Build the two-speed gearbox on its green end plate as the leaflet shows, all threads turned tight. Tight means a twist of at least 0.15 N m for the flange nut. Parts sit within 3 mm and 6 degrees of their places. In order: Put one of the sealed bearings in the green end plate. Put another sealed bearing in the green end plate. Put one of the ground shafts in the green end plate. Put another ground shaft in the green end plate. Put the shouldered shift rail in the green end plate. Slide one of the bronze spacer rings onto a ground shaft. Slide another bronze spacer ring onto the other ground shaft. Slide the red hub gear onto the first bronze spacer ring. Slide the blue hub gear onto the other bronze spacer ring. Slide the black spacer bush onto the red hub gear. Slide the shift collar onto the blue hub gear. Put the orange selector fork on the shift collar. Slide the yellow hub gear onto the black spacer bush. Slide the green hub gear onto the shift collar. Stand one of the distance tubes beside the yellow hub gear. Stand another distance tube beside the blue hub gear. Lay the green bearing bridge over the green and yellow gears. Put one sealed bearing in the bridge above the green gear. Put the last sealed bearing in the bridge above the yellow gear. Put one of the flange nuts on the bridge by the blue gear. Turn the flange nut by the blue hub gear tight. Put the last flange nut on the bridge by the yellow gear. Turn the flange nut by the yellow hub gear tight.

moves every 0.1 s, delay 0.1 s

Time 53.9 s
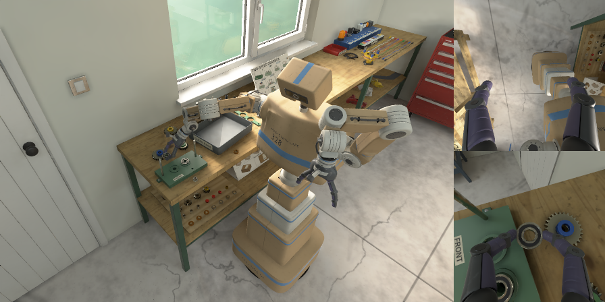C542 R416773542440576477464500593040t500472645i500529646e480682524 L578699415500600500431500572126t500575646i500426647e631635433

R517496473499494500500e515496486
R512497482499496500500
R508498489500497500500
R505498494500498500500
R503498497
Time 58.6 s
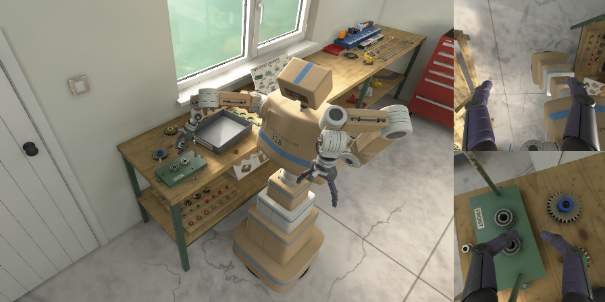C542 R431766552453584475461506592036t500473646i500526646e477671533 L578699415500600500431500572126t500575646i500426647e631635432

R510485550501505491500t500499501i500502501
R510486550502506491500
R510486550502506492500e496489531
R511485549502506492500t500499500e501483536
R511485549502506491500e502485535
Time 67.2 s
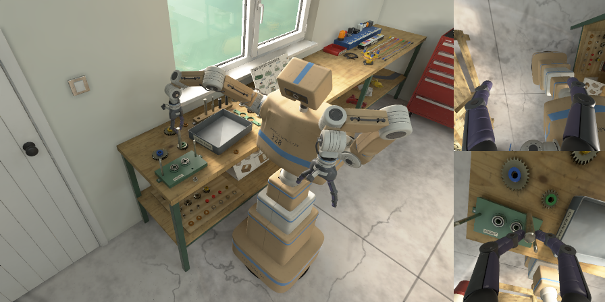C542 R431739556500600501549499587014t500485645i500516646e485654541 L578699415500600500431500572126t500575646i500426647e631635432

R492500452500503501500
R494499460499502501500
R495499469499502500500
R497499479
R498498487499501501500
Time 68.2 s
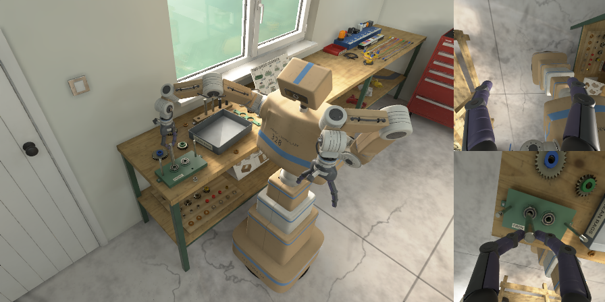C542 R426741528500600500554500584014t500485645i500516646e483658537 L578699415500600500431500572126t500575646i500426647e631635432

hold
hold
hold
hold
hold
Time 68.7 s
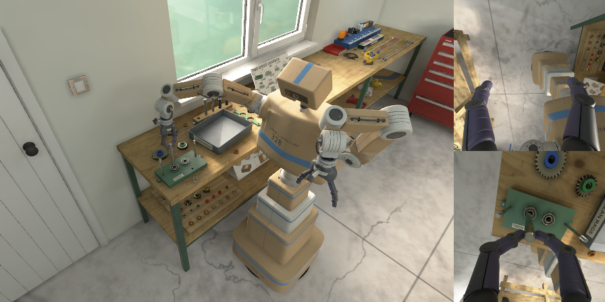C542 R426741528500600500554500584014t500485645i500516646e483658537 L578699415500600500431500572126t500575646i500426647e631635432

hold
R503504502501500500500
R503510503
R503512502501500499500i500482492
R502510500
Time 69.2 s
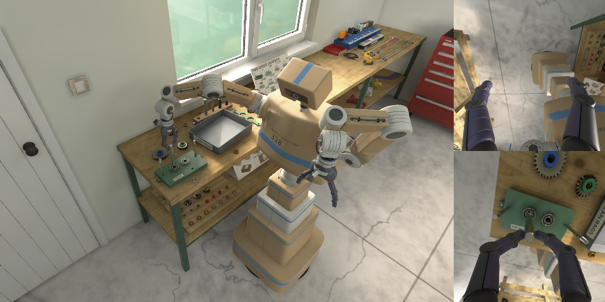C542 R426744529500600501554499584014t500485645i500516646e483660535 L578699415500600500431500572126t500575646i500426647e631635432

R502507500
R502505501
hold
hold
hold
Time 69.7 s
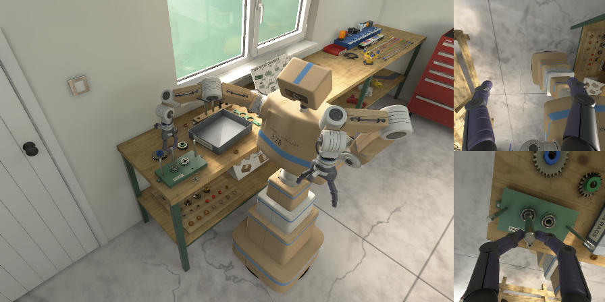C542 R426749529501600502554498584014t500485645i500516646e482662534 L578699415500600500431500572126t500575646i500426647e631635432

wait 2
R501504500
R501511499500500501500
R501512500
R502509500
R502506500
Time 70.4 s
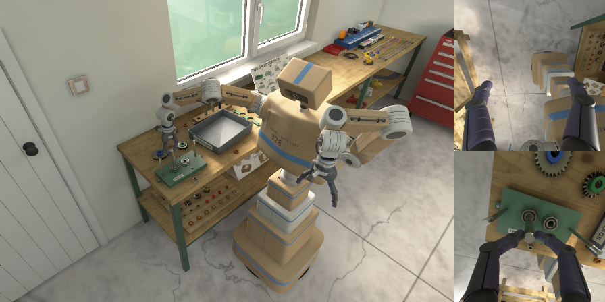C542 R426753529500600502554499584014t500485645i500516646e481665533 L578699415500600500431500572126t500575646i500426647e631635432

R501503500
hold
hold
R502498501
hold
hold
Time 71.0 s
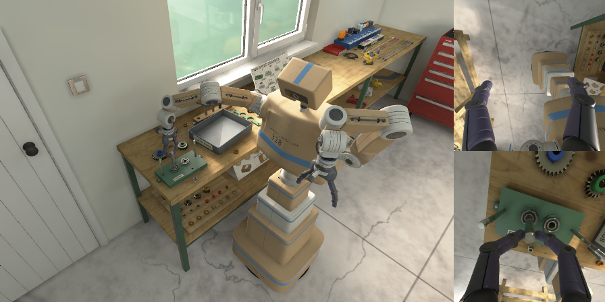C542 R426756529500600501554499584014t500485645i500515646e481666532 L578699415500600500431500572126t500575646i500426647e631635432

hold
R502499500t500506498i500490496
Rt500499500i500499500
Rt500498500i500502500
R501499501t500496500i500504500
Rt500495500i500506500
Rt500495500
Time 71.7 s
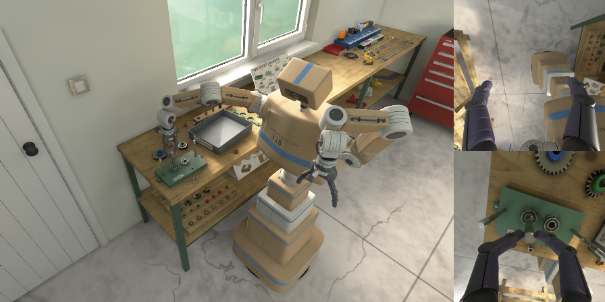C542 R426756529500600502554499584019t500482646i500518646e481666532 L578699415500600500431500572126t500575646i500426647e631635432

hold
hold
hold
hold
R501490500t500497500i500503500
R502481501
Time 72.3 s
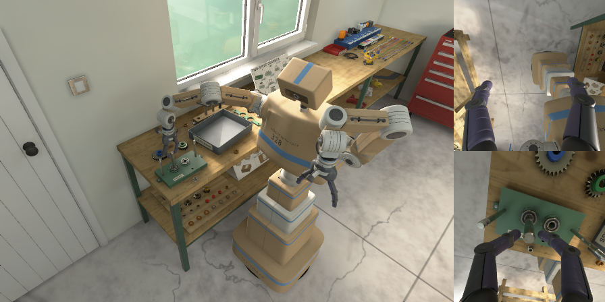C542 R426756529500600502554499584029t500477646i500522646e481666532 L578699415500600500431500572126t500575646i500426647e631635432

R503475505i500502500
R503474509500501500500
R505480520
R507488532500502500500
R509493543500503500500
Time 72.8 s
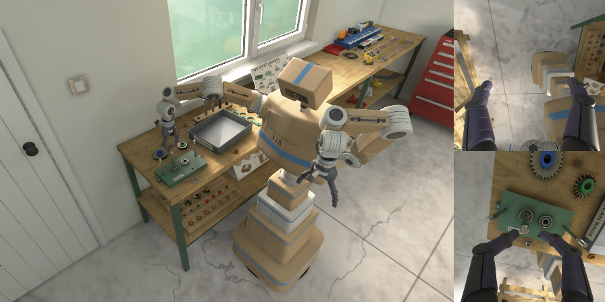C542 R427745533499600501555499584034t500474646i500525646e483660535 L578699415500600500431500572126t500575646i500426647e631635432

R510494550500503500500
R511495553500503500500
R511494553501503500500
R511494553501503499500
R511495553500503499500
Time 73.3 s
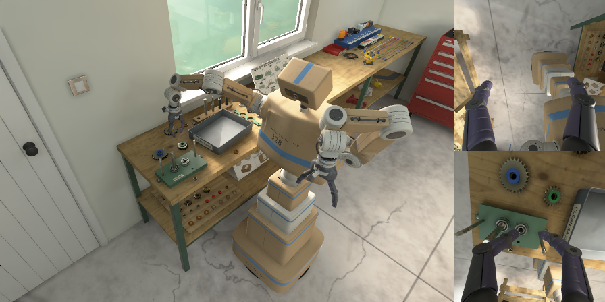C542 R431743557499600501559500581034t500474646i500525646e483655540 L578699415500600500431500572126t500575646i500426647e631635432

R512495553500503500500
R511494553501504500500
R511494554501504500500
R511495552500503500500
R511494553500503500500
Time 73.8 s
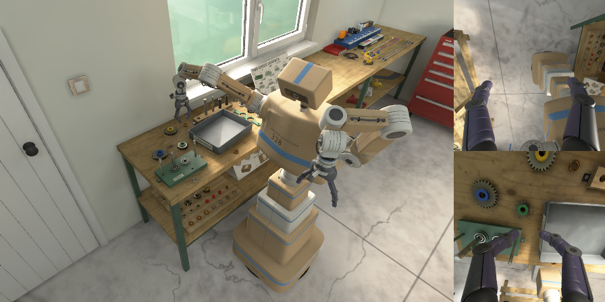C542 R437740588500600501564500577034t500474646i500525646e479654554 L578699415500600500431500572126t500575646i500426647e631635432

R511494553501503500500
R511494553501503500500
R511494552500503500500
R512495553500503500500
R511495551501503500500
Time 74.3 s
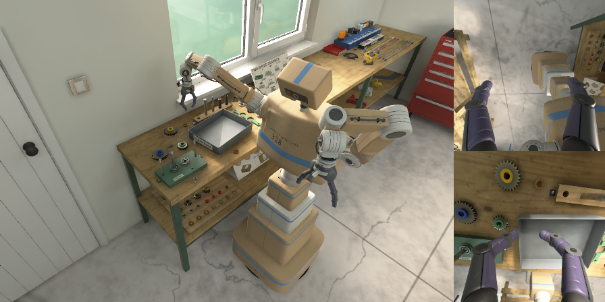C542 R442738618500600500569500573034t500474646i500525646e478654575 L578699415500600500431500572126t500575646i500426647e630635432

R510495544501503500500
R508495536500503501500
R506496527
R505497517501501500500
R503498508
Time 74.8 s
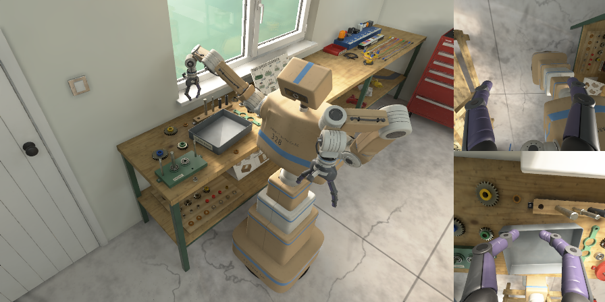C542 R447736640500600499572501569034t500474646i500525646e482657596 L578699415500600500431500572126t500575646i500426647e630635432

hold
hold
hold
B499500500
B490499499
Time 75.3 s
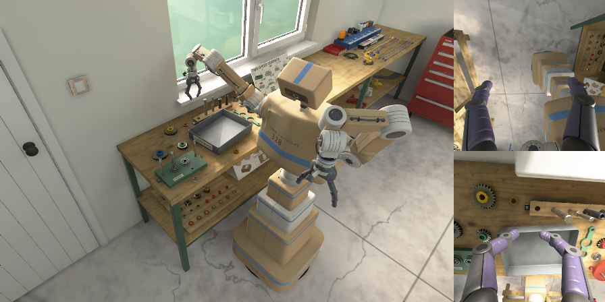C542 R447736642500600500572500569034t500474646i500525646e482657597 L578699415500600500431500572126t500575646i500426647e630635432

B476496497
R504498503 B462494496
B456494496
B460494496
B473496497
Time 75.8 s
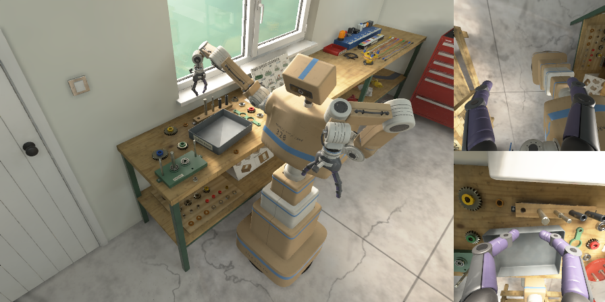C542 R458736656500600500573500568034t500474646i500525646e492657611 L586698428500600500432500573126t500575646i500426647e639635444

B489498499
hold
hold
hold
hold
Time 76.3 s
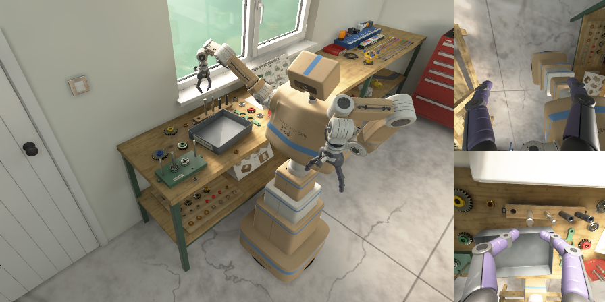C542 R462736661500600501573499568034t500474646i500525646e497657616 L589699432500600500432500573126t500575646i500426647e642635449

hold
hold
hold
hold
hold
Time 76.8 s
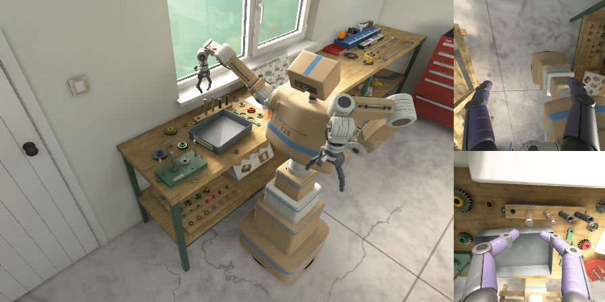C542 R462736661500600500573500568034t500474646i500525646e497657616 L589699432500600500432500573126t500575646i500426647e642635449

R502505500
R502512499
R501512499
R501509499
R502505500
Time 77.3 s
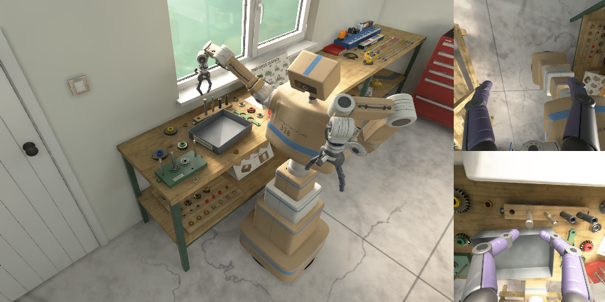C542 R462740661500600500573500568034t500474646i500525646e495659615 L589699432500600500432500573126t500575646i500426647e642635449

R502502500
hold
hold
R502499500
hold
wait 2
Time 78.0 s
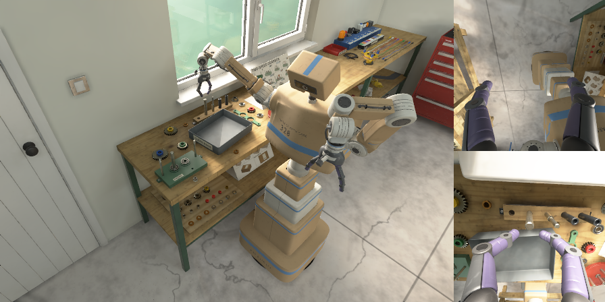C542 R462743661500600500573500568034t500474646i500525646e494660615 L589699432500600500432500573126t500575646i500426647e642635449

R502505500499500500500
R502513500
R502520500
R501522499
R501518500
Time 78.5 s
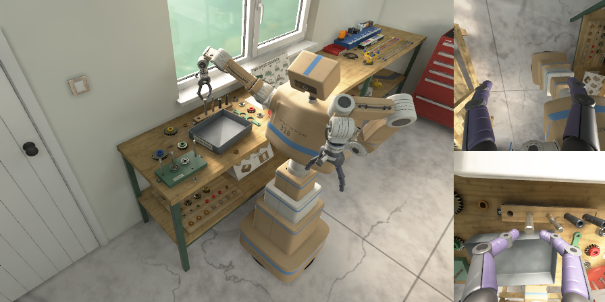C542 R462748661500600499573500568034t500474646i500525646e492663615 L589699432500600500432500573126t500575646i500426647e642635449

R501511500
R502506500
R502503499
hold
R501499500
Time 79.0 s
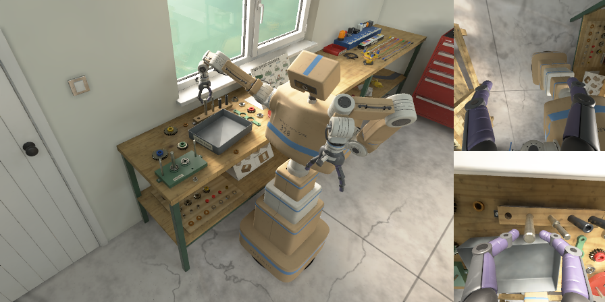C542 R462755661500600499573500568034t500474646i500525646e490667615 L589699432500600500432500573126t500575646i500426647e642635449

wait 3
Rt500511500i500489500
Rt500503500i500495499
Rt500503500i500496500
Rt500504500i500495500
Rt500504500i500496500
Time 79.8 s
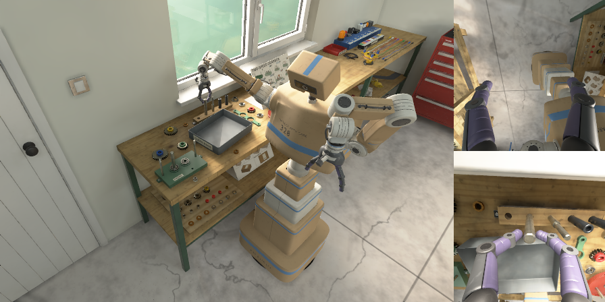C542 R462755661500600500573500568023t500479646i500519646e490667615 L589699432500600500432500573126t500575646i500426647e642635449

Rt500504500i500496500
Rt500502499i500496498
Rt500507497i500489496
Rt500511495i500482492
Rt500512495
Ri500482493
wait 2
Rt500508498i500488496
Rt500505499i500493498
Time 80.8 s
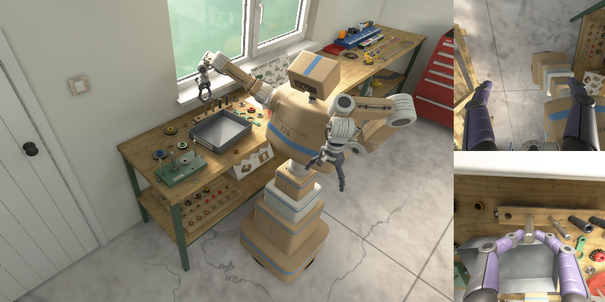C542 R462755661500600500573500568015t500483646i500515646e490667615 L589699432500600500432500573126t500575646i500426647e642635449

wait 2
R502489500
R502479500
R501469499t500507498i500490497
R502464498
R501468492t500497502i500505502
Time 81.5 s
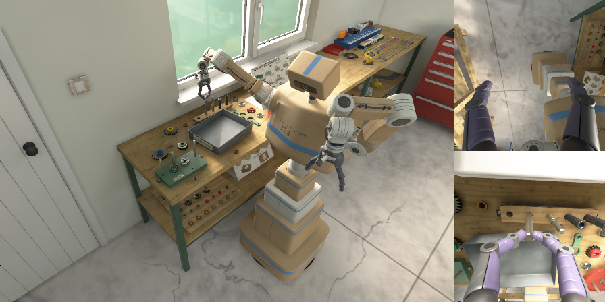C542 R462748661500600500573500568005t500488644i500509645e492663615 L589699432500600500432500573126t500575646i500426647e642635449

R498478485t500496502
R495487473
R496494475
R499498487
hold
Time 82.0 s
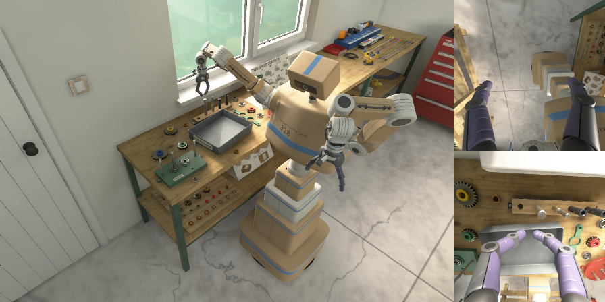C542 R460738652500600500573500568011t500486646i500514646e493657607 L589699432500600500432500573126t500575646i500426647e642635449

hold
hold
R502498500
hold
R502499501t500494500i500506500
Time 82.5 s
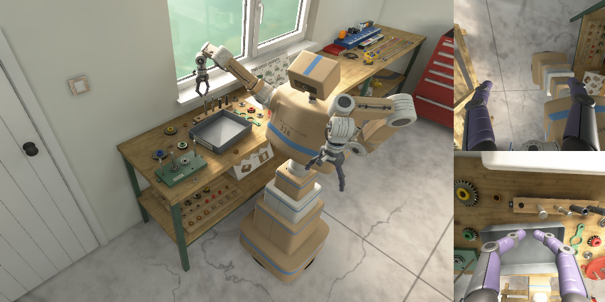C542 R460738651500600500573500568012t500486646i500514646e493657606 L589699432500600500432500573126t500575646i500426647e642635449

R503502506t500489500i500511500
R504504512
R505506516
R506507518
R505505515
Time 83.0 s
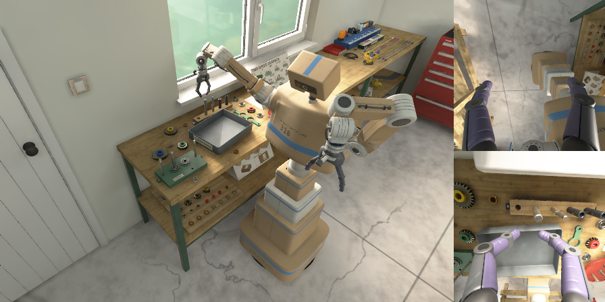C542 R461740656500600499573500568032t500475646i500524646e493658611 L589699432500600500432500573126t500575646i500426647e642635449

R503503509
R502501505
R502499503
hold
hold
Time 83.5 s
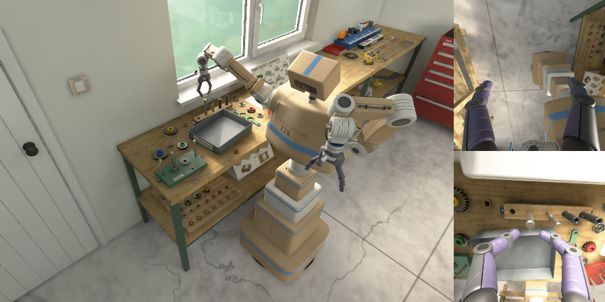C542 R462742661500600500573500568034t500475646i500525647e494661615 L589699432500600500432500573126t500575646i500426647e642635449

R502499500
hold
hold
hold
hold
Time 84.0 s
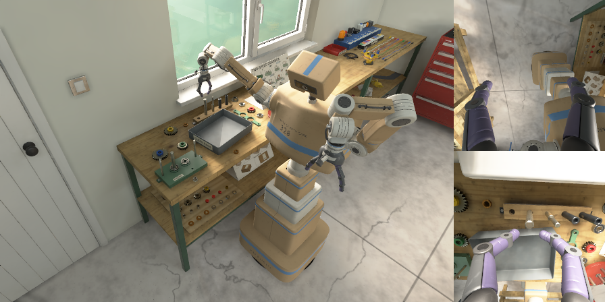C542 R463743661500600500573500568034t500475646i500525647e494661615 L589699432500600500432500573126t500575646i500426647e642635449

hold
hold
hold
hold
R501505500
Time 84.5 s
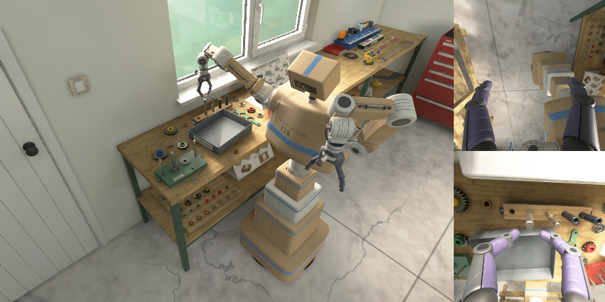C542 R463743661500600500573500568034t500475646i500525647e494661615 L589699432500600500432500573126t500575646i500426647e642635449

R501513500501500500500
R501520500
R501522500
R502518501
R502512500
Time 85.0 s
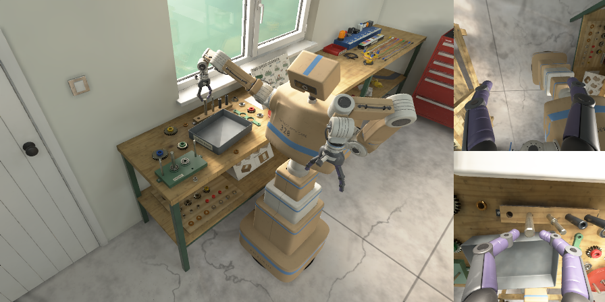C542 R462752661501600500573499568034t500475646i500525647e491665614 L589699432500600500432500573126t500575646i500426647e642635449

R501506500
R501503500
hold
hold
hold
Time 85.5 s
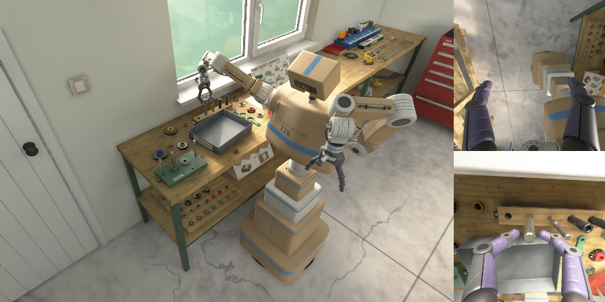C542 R462755661500600500573500568034t500475646i500525647e489668614 L589699432500600500432500573126t500575646i500426647e642635449

Rt500511500i500489500
Rt500504499i500495499
Rt500504500i500496500
Rt500504500i500495500
Rt500506499i500493498
Rt500504500i500496500
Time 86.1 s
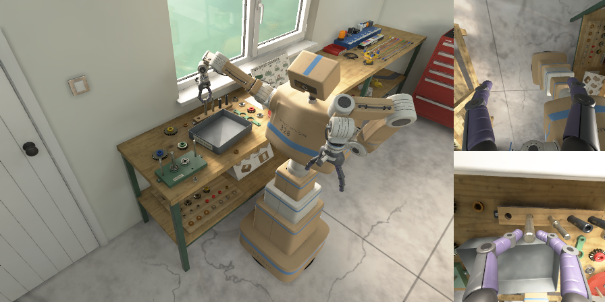C542 R462755661500600500573499568021t500481646i500519646e489668614 L589699432500600500432500573126t500575646i500426647e642635449

Rt500503498i500495498
Rt500508497i500489496
Rt500512495i500481492
Ri500482492
Rt500513495
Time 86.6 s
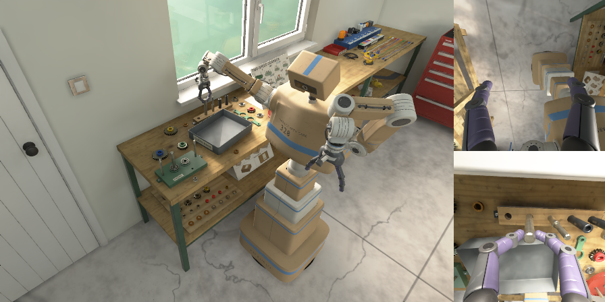C542 R462755661500600500573499568015t500484646i500515646e489668614 L589699432500600500432500573126t500575646i500426647e642635449

hold
hold
R502489499i500482493
R502479499
R502468499
R501462498
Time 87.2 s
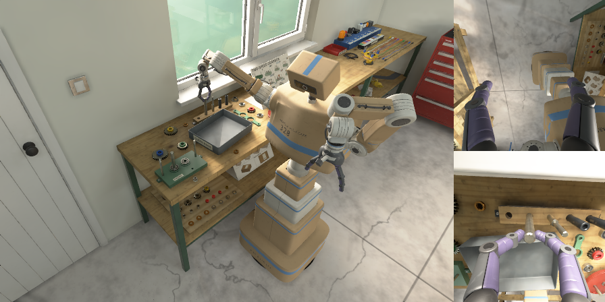C542 R462752661500600500573500568014t500484646i500516646e490666614 L589699432500600500432500573126t500575646i500426647e642635449

R501466493
R499476485
R496486472
R493492460
R492494453
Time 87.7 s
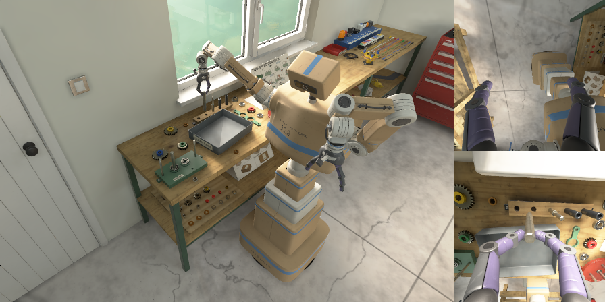C542 R461738654500600501573500568014t500484646i500516646e493657608 L590699433500600500432500573126t500575646i500426647e642635449

R492494448
R491494445
R491495446e504493461
R491496445499500501500e507494463
R491497445e507496465
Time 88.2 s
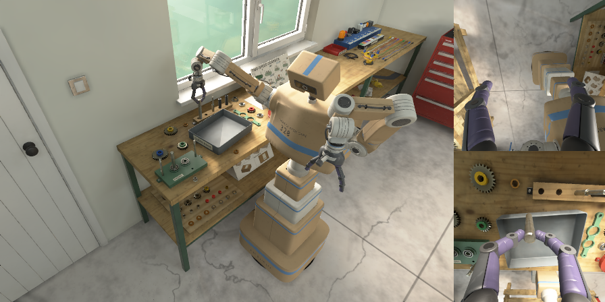C542 R456736629500600501573499568014t500484646i500516646e492654584 L589699432500600500432500573126t500575646i500426647e642635449

R491497445e507498468
R491497446e508499472
R491498447e508500476
R491498445
R491500446
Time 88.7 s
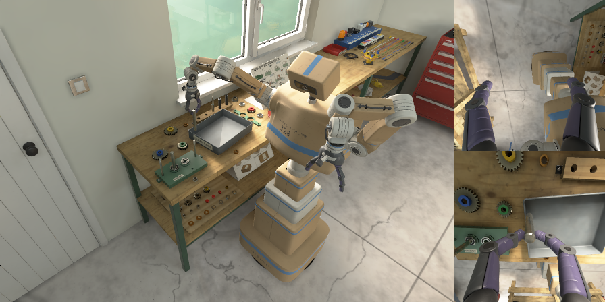C542 R450736596500600501573500568014t500484646i500516646e496653566 L589699432500600500432500573126t500575646i500426647e642635449

R491501446
R491502447
R491502446
R491502446
R491501449
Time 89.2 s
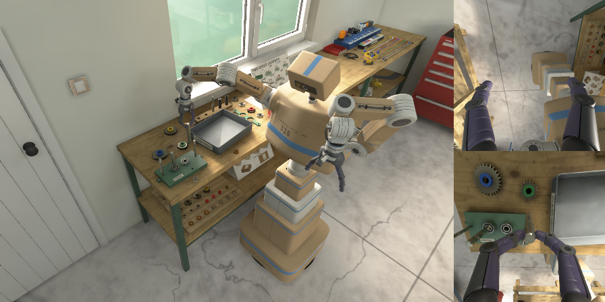C542 R444738566500600501573499568014t500484646i500516646e499655556 L589699432500600500432500573126t500575646i500426647e643635449

R492501456
R494500464
R496500475
R498499485
R500498492
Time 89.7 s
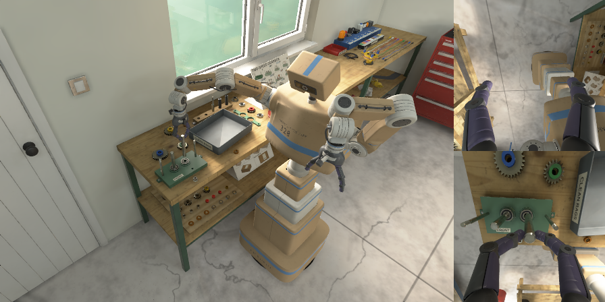C542 R439740544500600501574500568014t500485646i500516646e496660554 L589699432500600500432500573126t500575646i500426647e643635449

R501498496
R502498499499500500500
hold
hold
hold
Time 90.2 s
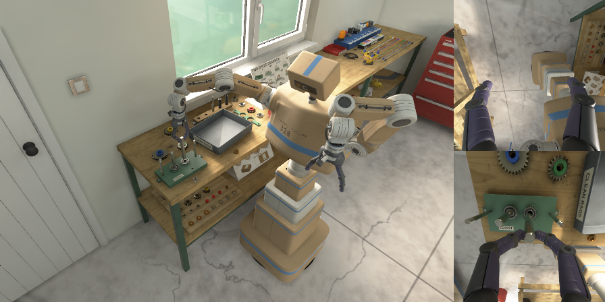C542 R439740541500600500574500568014t500484646i500516646e496661554 L589699432500600500432500573126t500575646i500426647e643635449

hold
hold
hold
R502498502
hold
